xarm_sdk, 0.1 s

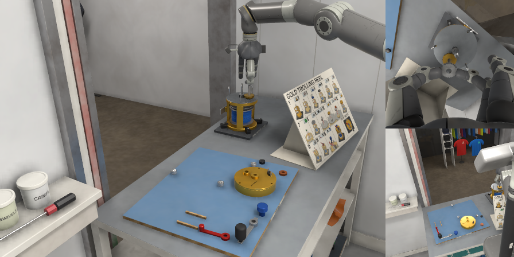R 776 -269 1031, 0 0 -100, 51 -86 0, 28, tips 0 -29 158, 30 95 176, 0 23 160, -30 102 173. Base. Camera 105 1147 1522, 52 -75 -41, -83 -55 -4
arm.set_servo_cartesian([775.6, -268.7, 1031.1, -180.0, 0.3, 30.3])
arm.set_gripper_position(157)
arm.move_thumb(0.0, -28.6, 158.1)
arm.move_index(30.3, 94.9, 176.4)
arm.move_middle(0.0, 22.8, 160.0)
arm.move_ring(-30.3, 102.2, 173.5)
base.move(0.0, 0.0, 0.0)

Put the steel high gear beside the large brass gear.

arm.set_servo_cartesian([776.5, -268.5, 1022.6, -180.0, 0.2, 30.4])
arm.set_gripper_position(75)
arm.move_thumb(0.0, -23.1, 155.7)
arm.move_index(30.3, 95.3, 176.4)
arm.move_middle(0.0, 14.7, 156.6)
arm.move_ring(-30.3, 101.9, 173.6)
